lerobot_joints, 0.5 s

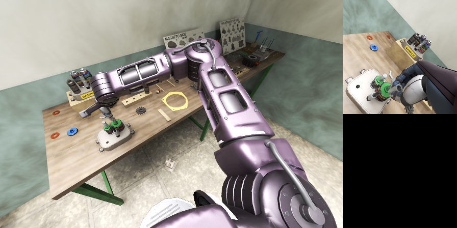R joints 103 23 -104 105 63 -63 73, 523 29 188, 0 0 -100, 95 32 0, 9, tips 13 28 104, 20 49 105, 5 50 104, -9 36 47, -18 36 42. Torso joints 662. Base. Head -29 49. Camera 120 -39 561, 58 -31 -75, -48 -88 0
{"j1.pos": 103.4, "j2.pos": 23.3, "j3.pos": -104.5, "j4.pos": 105.1, "j5.pos": 63.5, "j6.pos": -63.3, "j7.pos": 73.1, "grip.pos": 11, "thumb_x.pos": 13.0, "thumb_y.pos": 27.9, "thumb_z.pos": 104.2, "index_x.pos": 20.1, "index_y.pos": 48.8, "index_z.pos": 105.4, "middle_x.pos": 4.7, "middle_y.pos": 50.2, "middle_z.pos": 104.5, "ring_x.pos": -8.7, "ring_y.pos": 35.9, "ring_z.pos": 46.6, "little_x.pos": -18.5, "little_y.pos": 35.7, "little_z.pos": 42.3, "t1.pos": 662.5, "forward.pos": 0.0, "left.pos": 0.0, "turn_left.pos": 0.0, "pan.pos": -28.5, "tilt.pos": 48.7}

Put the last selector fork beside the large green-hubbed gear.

{"j1.pos": 99.4, "j2.pos": 21.9, "j3.pos": -105.3, "j4.pos": 105.4, "j5.pos": 56.8, "j6.pos": -62.7, "j7.pos": 79.1, "grip.pos": 0, "thumb_x.pos": 14.7, "thumb_y.pos": 41.7, "thumb_z.pos": 99.3, "index_x.pos": 18.2, "index_y.pos": 41.9, "index_z.pos": 103.2, "middle_x.pos": 4.6, "middle_y.pos": 42.8, "middle_z.pos": 101.1, "ring_x.pos": -9.0, "ring_y.pos": 35.3, "ring_z.pos": 47.1, "little_x.pos": -18.1, "little_y.pos": 35.7, "little_z.pos": 42.2, "t1.pos": 662.5, "forward.pos": 0.0, "left.pos": 0.1, "turn_left.pos": 0.0, "pan.pos": -28.5, "tilt.pos": 48.7}
